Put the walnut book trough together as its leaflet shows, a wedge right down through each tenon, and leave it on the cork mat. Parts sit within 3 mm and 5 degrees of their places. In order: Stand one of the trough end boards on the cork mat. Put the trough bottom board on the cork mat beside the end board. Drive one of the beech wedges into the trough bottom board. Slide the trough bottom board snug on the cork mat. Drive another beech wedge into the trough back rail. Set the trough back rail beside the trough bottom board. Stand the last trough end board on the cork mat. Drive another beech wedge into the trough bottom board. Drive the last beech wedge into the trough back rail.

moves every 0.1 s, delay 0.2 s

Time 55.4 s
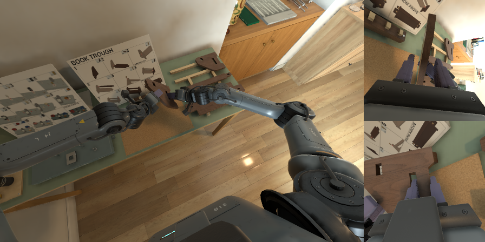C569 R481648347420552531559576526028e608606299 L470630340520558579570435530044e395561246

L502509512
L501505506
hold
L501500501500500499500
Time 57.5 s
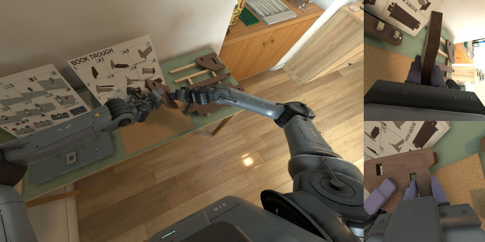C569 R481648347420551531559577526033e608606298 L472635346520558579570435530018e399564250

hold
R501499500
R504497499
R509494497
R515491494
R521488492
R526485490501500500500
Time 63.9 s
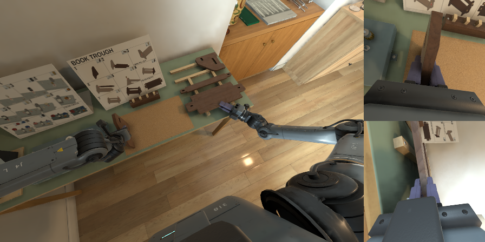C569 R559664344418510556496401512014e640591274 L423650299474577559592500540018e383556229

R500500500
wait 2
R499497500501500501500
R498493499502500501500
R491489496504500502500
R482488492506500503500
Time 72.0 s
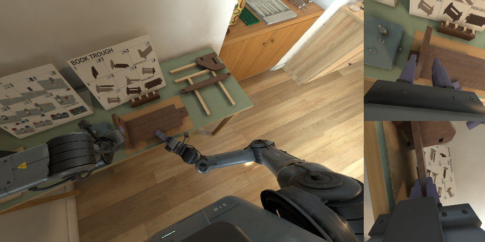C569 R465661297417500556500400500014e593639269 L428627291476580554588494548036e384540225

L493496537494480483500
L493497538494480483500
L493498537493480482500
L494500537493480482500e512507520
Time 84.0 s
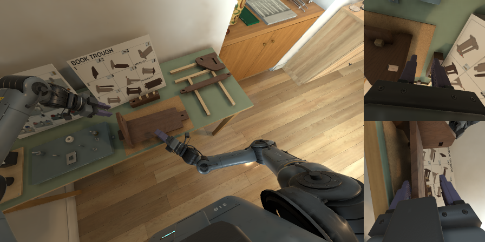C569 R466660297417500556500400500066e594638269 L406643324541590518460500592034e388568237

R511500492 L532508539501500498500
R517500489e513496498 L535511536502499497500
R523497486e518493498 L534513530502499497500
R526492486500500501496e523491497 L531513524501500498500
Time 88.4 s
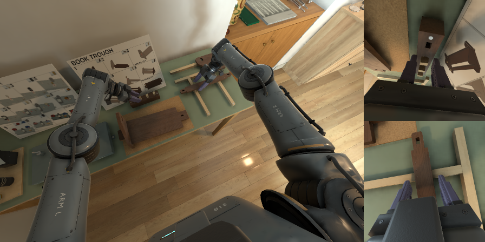C569 R525667379447582477460500592062e563583318 L434661352547586520461500592034e431581266

R500502501 L500502500499500500500
L500501500
L500501500500500500500
R500500500500500500460 L500501500500500500466
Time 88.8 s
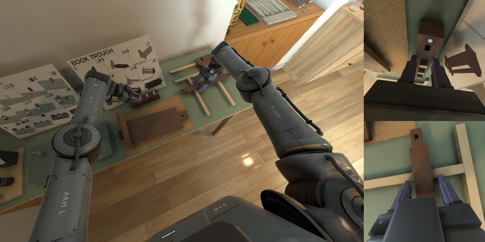C569 R525669379447582477460500592062e562584318 L434662352547586520461501592033e431581266

R500500500500500500460
R500500500500500500460
hold
hold
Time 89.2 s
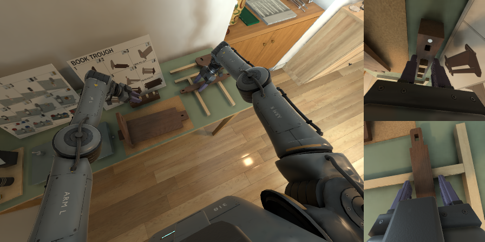C569 R525669379447582477460500592062e562584318 L434662352547586520461501592033e431581266

R500500500500500500460
R500500500500500500490
R500500500500500500490
R500500500500500500490
hold
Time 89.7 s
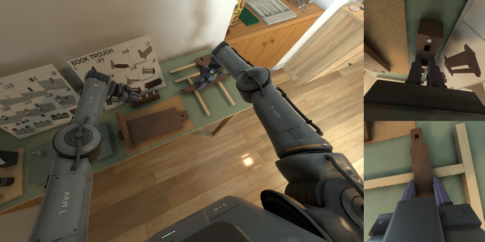C569 R525669379447582477460500592040e562584318 L434662352547586520461501592017e431581266

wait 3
R500496500 L501498499
R499492499 L500494499
R494487495 L500487500
R487484490500501500500 L499481501
R480484484499500500500 L497479499
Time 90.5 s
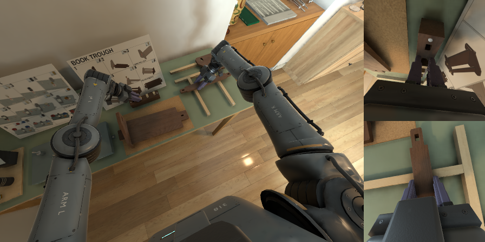C569 R525667379447582477460500592040e563583318 L434661352547586520461501592017e431581266

R476486479499499501500e532496501 L496480496e494487500
R472486476 L494478493
R467484472500501502500 L489476486499500501500e469482490
R460484467499501502500 L480471478499500503500e448480478
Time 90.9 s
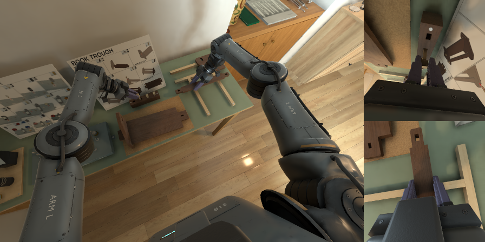C569 R517661372447581477460500592040e571580319 L433652351547586520460500592017e429575266

R456487464499500502500 L473467471499501504500e441479469
R456489462499500503500 L471467468499501503500e447477466
R459491461499500503500 L472470467498501503500e459475468
R460491462499500502500 L474470467498501503500e465471468
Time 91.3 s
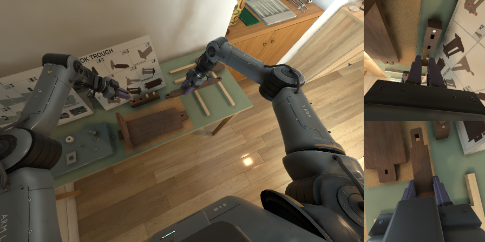C569 R498654357444580477461500592040e584584317 L423639341543588519461500592017e404564253

R459493462498500502500 L476474464498501503500e469475466
R458491462499500503500 L481478462e471483464
R460493463499500502500 L491488461498500501500e474489464
R463494466499501502500 L502496462497500500500e479491467
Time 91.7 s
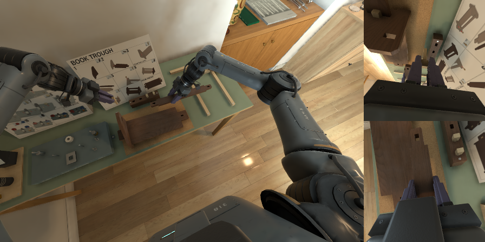C569 R482651342442577476462500592040e583588316 L413627328539590517462499592017e392555242

R465495473 L510503468496500499500e486498477
R469496480 L514508476496500498500e491504486
R473498487 L514508486497500498500
R478499491 L512507492498500499500
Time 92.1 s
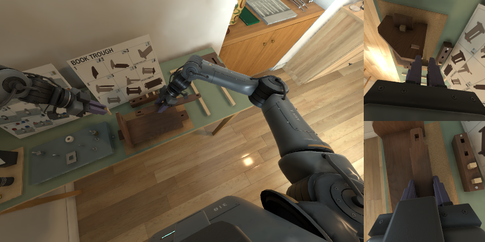C569 R465648327439575475463500593040e576591316 L413624311539591513461503592017e383552228

R485500494 L508505497
R492500497 L504502500499500500500
R497500499
hold
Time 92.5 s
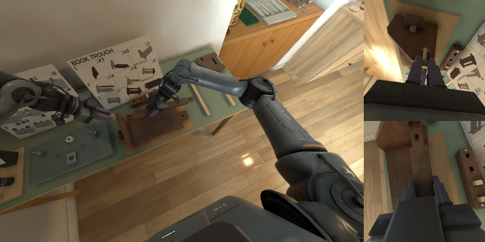C569 R455648322439575475462500593040e568593316 L418628307540591511461506592017e382554226

L500500500
hold
R500499500
R498498500 L501500501
R496498499500499501500 L502501502501500500500
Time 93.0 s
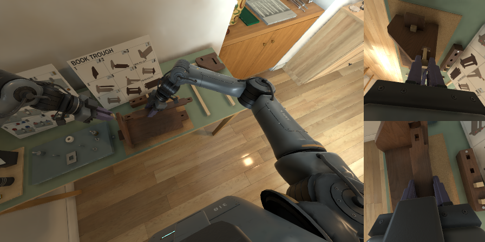C569 R454648322439575475462500593040e567593316 L418628307540591510461507592017e382554227

R496498498 L502501502
R496498498 L502500501
R496498498
R497499499
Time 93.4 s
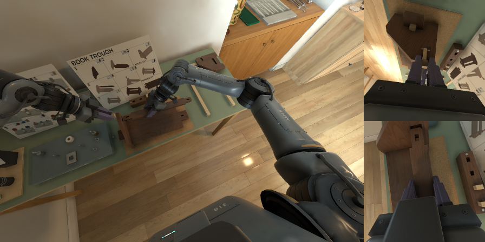C569 R453647321438575475462500592040e566593316 L419628308540591511461506592017e382554227

R498500499
R497500499
R496499499
R496499499
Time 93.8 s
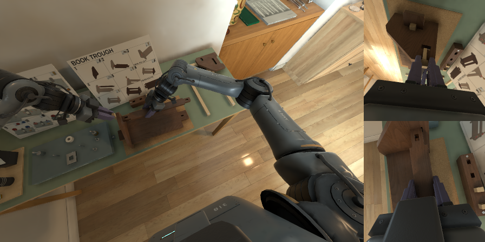C569 R452647320438575475462500592040e565593315 L419628308540591511461506592017e382554227

R495498498
R494498497
R494498498
R495499498
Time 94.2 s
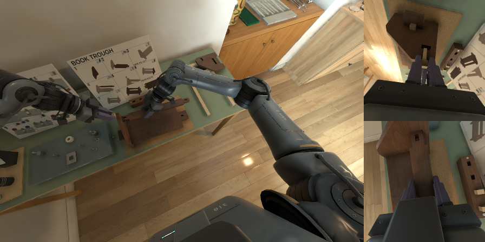C569 R450647320439575475462500592040e563592315 L419628308540591511461506592017e382554227

R496499498
R495499498
R495499498
R495498498
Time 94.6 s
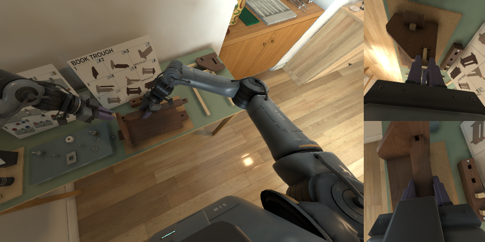C569 R447646319439575475462500592040e561592315 L419628308540591511461506592017e382554227

R495498498
R495499498
R495499498
R495499498
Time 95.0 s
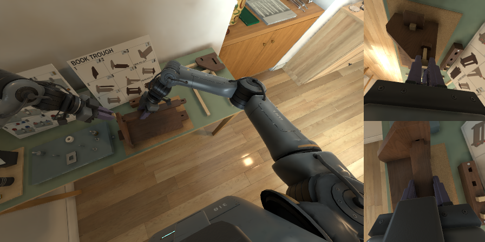C569 R445646318439575475462500592040e559592315 L419628308540591511461506592017e382554227

R495498498
R495498498
R496499498
R497499499
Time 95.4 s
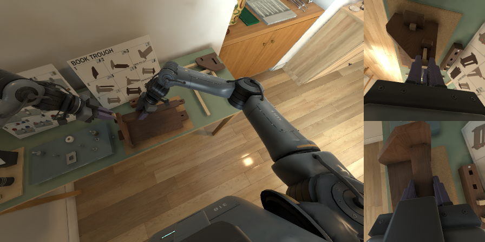C569 R443646317439575475462500592040e557592315 L419628308540591511461506592017e382554227

hold
R501499500
hold
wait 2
L500500500501501499500
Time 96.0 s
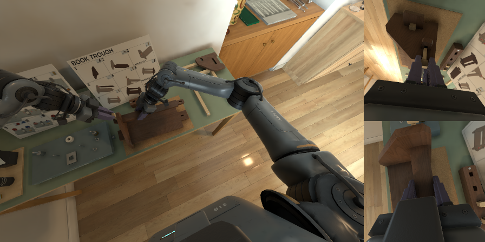C569 R442646316439575475462500592040e556592315 L419628308540591511461506592017e382554227

L499500500501500498500
L498500499501500497500
L498500499501500497500
L499502499501500498500
L499503500
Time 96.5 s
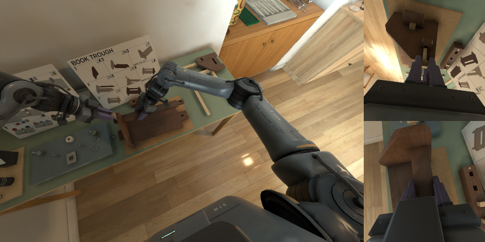C569 R442646316439575475462500592040e556592315 L419628308543590512462506592017e381555226

L500503500
L500504500
hold
L499502500
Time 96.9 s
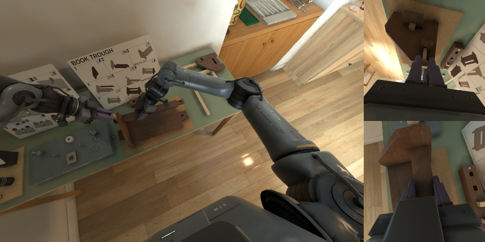C569 R442646317439575475462500592040e556592315 L419629307544589512462506592017e381556225

L499503501
L499503502
L499503502
L500502502
